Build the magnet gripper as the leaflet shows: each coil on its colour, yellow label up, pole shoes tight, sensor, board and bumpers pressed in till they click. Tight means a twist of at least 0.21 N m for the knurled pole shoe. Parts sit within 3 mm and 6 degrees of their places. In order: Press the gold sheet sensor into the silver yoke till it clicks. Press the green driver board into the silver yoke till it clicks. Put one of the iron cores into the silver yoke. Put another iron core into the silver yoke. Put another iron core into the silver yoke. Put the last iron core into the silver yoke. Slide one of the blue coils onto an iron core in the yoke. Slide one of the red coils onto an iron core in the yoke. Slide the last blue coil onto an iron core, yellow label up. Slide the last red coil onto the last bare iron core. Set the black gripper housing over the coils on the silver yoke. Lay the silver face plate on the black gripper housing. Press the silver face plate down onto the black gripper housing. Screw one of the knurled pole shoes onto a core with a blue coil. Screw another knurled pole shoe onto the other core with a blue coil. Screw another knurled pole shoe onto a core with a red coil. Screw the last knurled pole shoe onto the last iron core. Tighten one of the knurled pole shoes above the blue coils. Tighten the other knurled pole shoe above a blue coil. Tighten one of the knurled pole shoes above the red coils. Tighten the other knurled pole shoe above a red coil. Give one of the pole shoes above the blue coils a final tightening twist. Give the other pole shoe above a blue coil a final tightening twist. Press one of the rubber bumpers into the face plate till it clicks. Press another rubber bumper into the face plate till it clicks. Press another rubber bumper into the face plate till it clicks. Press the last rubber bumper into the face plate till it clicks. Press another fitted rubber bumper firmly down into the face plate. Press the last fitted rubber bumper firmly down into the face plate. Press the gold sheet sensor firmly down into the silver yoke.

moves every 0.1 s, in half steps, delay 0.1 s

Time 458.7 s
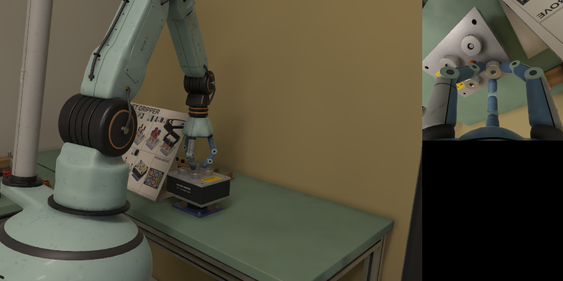C512 R497585555500600501513499599031t500478645i520513646m479512646e474458500

R501500498498388499500
R500500500500390500500i498497499
R501498498500392500500
R503498499501390498500
R502500501501390498500
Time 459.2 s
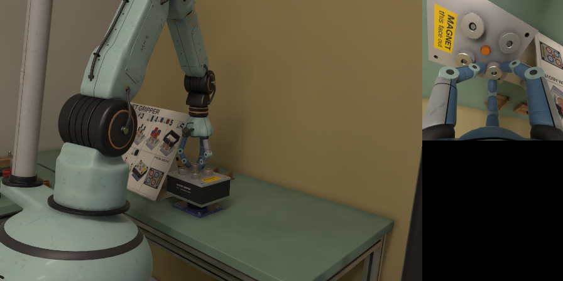C512 R497585554499600500421499561030t500478645i520511646m479512646e474458500

R500500500499390497500i498499500
R500500500499390497500
R500502500498390499500
R500504500498388499500i500501500
R500504500500390500500m502500499
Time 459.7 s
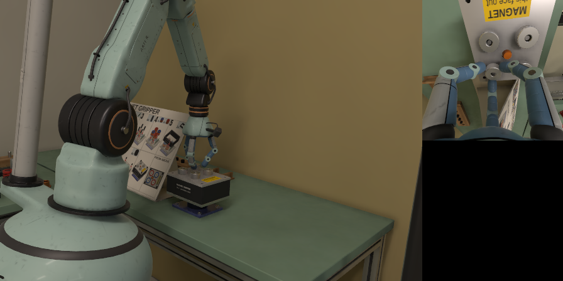C512 R497585555500600500408500462029t500478645i518510646m478512647e474458500

R500502500500398500500
R500500500501436498500
hold
hold
Rm502500499
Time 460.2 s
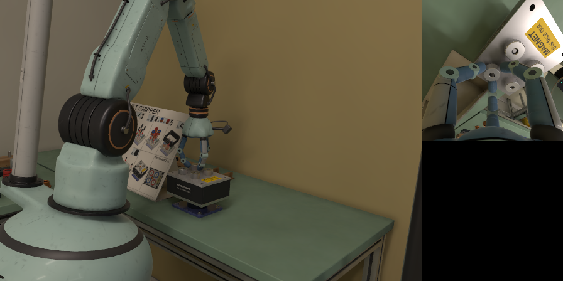C512 R497585555500600500446500416030t500478645i519511646m478512646e474458501

Rt500502501i497498500m500501500
Rm499501500
Rt500503501i497498501m499501501
R500500500500502500500t500499501i497498501
R500500500500504500500t500499500i497498500
R500500500499506502500t500501500i499499500m501499500
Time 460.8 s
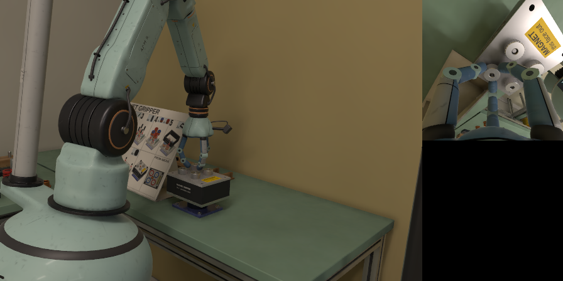C512 R497585555500600500445500417028t500479647i516510647m477513647e474458500

R500500500499514502500t500506498i494497497m506496498
R500500500500552500500t500508498i492496496m508495497
R500500500500590500500
R500500500500608500500t500507497i491495495m508494496
R500500500502610501500t500507496i489494494m509493495
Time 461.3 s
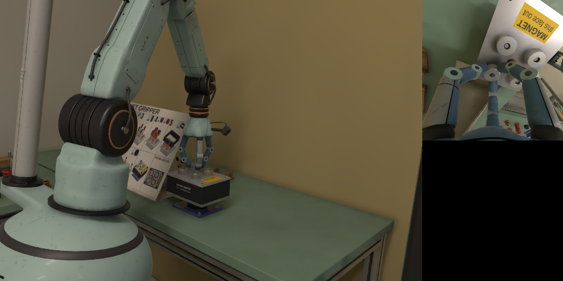C512 R497585554500600500412499452024t500482647i515508647m480513646e474459501

R499500502502608501500t500508496i487494493m511491494
R501500503500610500500t500509496i485493492m512490494
R502500504500610500500t500510495i483493491m513489493
R502498504502610501500t500510495i482492490
R503498502502612501500i482493491m513488493
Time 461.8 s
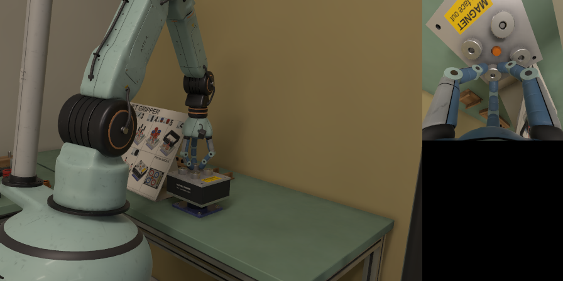C512 R496585554500600500414500552023t500483646i516508646m481514646e474458500

R505500503502610501500
R507500504502610501500
R507498504502608501500
R508498502500608500500i480495490m511487493
R509500500500610500500
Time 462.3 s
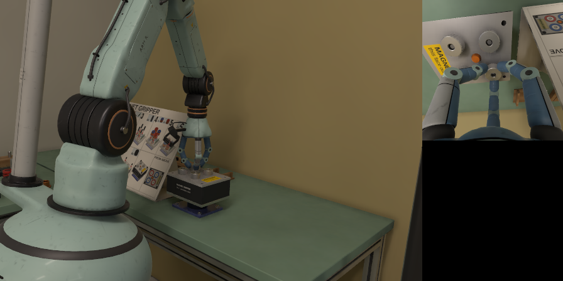C512 R496585554500600500491500600023t500482646i517507647m483514646e474458500

R507500499502612501500i479496490m509487494
R508500498502610501500
R508500498500610500500
R508500498500602500500t501512495i478497490m508489494
R507500495500564500500
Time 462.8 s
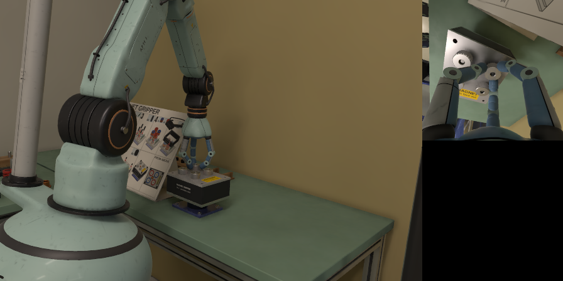C512 R496585555500600500587500550023t500481646i517507646m483512645e474458501

R507498495500522500500
hold
R507500492
R501500498500500500500
hold
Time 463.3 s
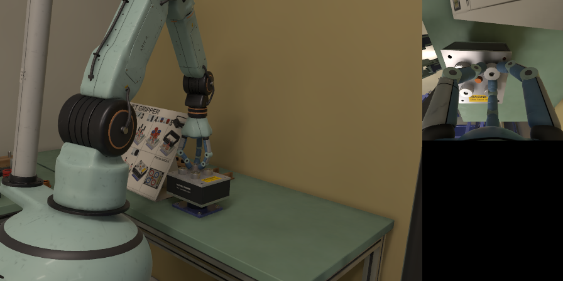C512 R496585555500600501595500532023t500480646i516507646m482511645e474459501

hold
hold
R501500498500500500500t501513494m512491494
hold
Rt501513494i483494491
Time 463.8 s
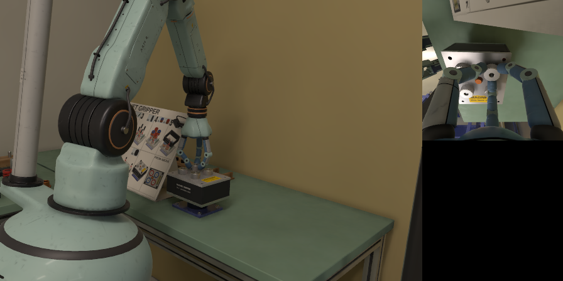C512 R496585556500600501595500531023t500481646i514509646m479511646e474459501

hold
R500500500500500500500t501512495m514492494
Rt501512495i483493491
Rt501512495
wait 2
R506500494498498499500t501507497i491496495m508495496
R510500490498496499500t500501500i499500500m501499500
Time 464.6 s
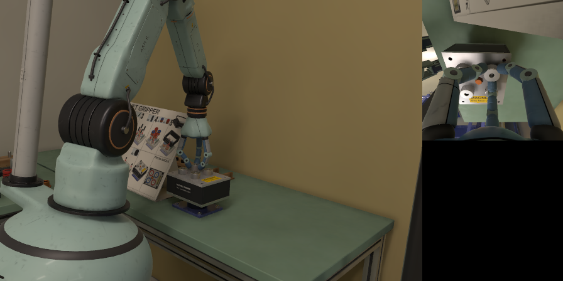C512 R496585556500600500595500532023t500481646i514509646m480511646e474459501

R508500491498492499500t500498500i501501500m498501500
R507500492500484500500t500497500i501503500m495503501
R505498496500448500500t500498499i500502499
R502496497499410497500m500501500
R501496498499394497500m502499500
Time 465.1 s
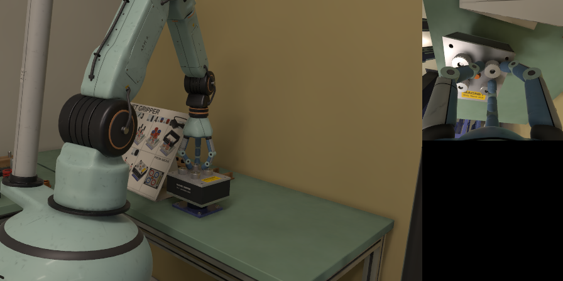C512 R497585555500600500581500558033t500476647i519512647m476513646e474458500

R498498499498392499500
R501500498498392499500i498497498
R501500498498388499500i498496498
R499500497498390499500i497495498
R499500497501392498500
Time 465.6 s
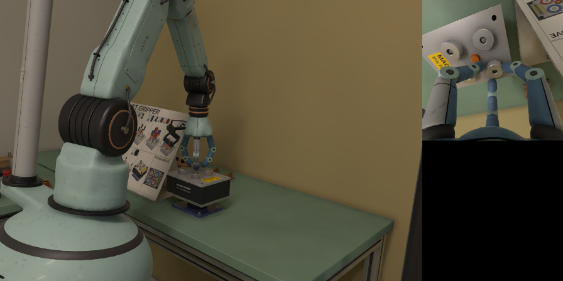C512 R497585554500600500482500598032t500477646i520514647m479512646e474458500

R501500498501388498500i496494498
R503500499498390499500
R503500499498392499500i496495498
R502500501501390498500i496496498
R500500500501390498500i496497498
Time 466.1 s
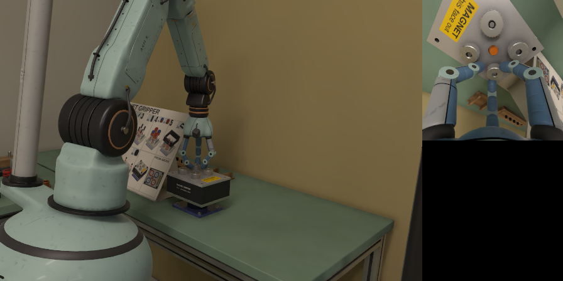C512 R497585554500600501409500543030t500477646i519510646m478511646e474458500

R500500500498390499500
R500502500498390499500i497499499
R500504500501390498500m503500499
R501504498501390498500i498501500
R501502498498398499500i499501501
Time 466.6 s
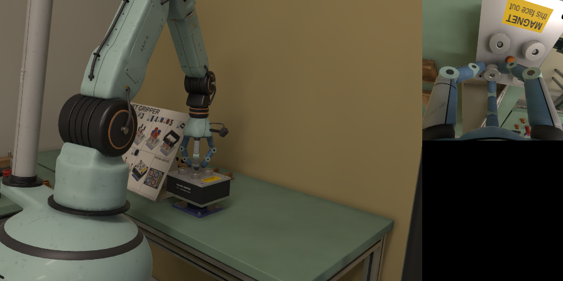C512 R497585554500600501424500435029t500477646i515509645m477512647e474458500

R500500500498436499500i501502501m504499499
R500500500500478500500i503502501
hold
hold
Rt500504500i498498501m501501500
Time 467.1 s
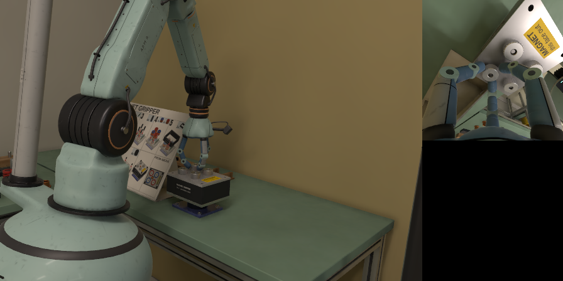C512 R497585554499600500446500416030t500477646i518511646m478512646e474458500

Rm500501500
R502500501500502500500
R500500500500504500500t500499500i496497500
R500500500500506500500t500498500i496497500
R500500500500514500500i496497500
R500500500500552500500t500503499i497498498m502499499
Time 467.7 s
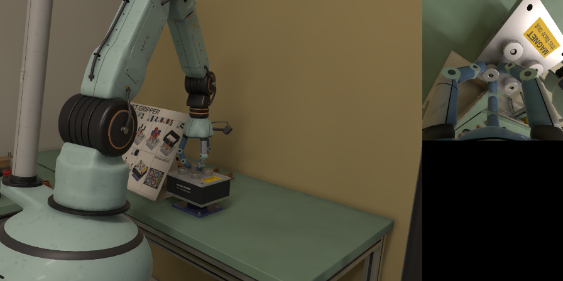C512 R497585554499600500442500418027t500477647i514508647m478513646e474458500

R500500500502590501500t500507498i493496496m507496498
R500500500502606501500t500511496i488494493m512492495
R499500502500610500500t500511495i484493491m516489493
R501500503500610500500t500510495i483493490m516488491
R502500504502608501500t500509496m515487492
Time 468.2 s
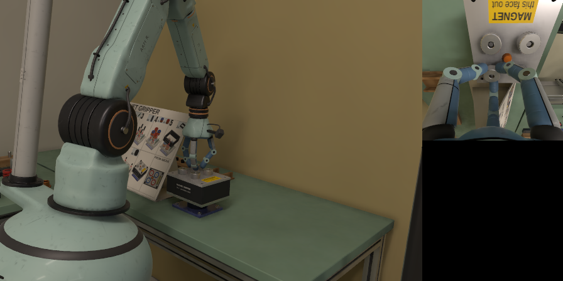C512 R497586554500600500402500482023t500482645i514506646m480515646e474458500

R502498504502610501500
R505498503502612501500i482494491
R507498504500610500500m513485492
R507498504500610500500
R508500502502610501500t500507497i480495490m511483493
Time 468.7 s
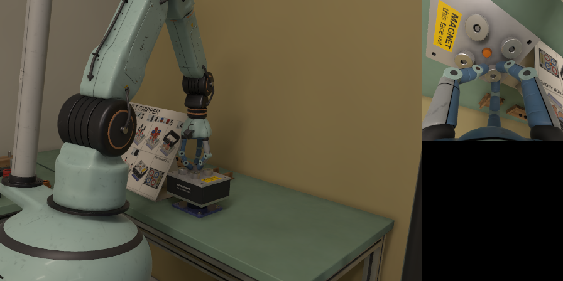C512 R496586554500600500443500582022t500484645i516505647m482517646e474458500

R509500500502610501500
R509498500500610500500i478498489m509483493
R509500500500612500500
R510500499500610500500
R511500497500610500500t501508496i476499489m508486494
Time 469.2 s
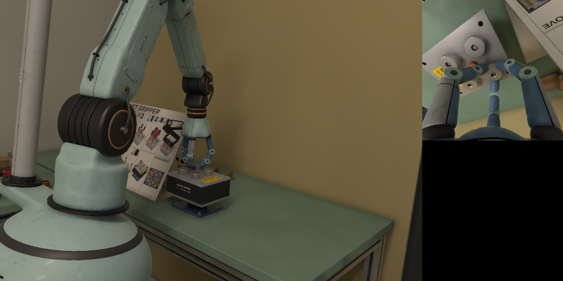C512 R495586555500600500543500590023t500482645i518504647m483514645e474458501

R512500495500610500500t500510495i479494490m512490493
R510500494500602500500
R508500493500564500500
R508500493i478498490m509490494
hold
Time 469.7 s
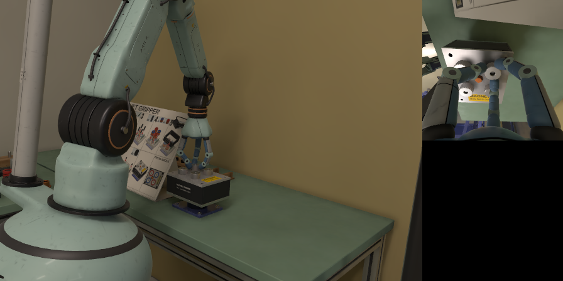C512 R496586555500600500595500531023t500480646i520500646m485513645e474459501

Ri477500491m508490495
R501500498500500500500
hold
Rm509489494
R505500496
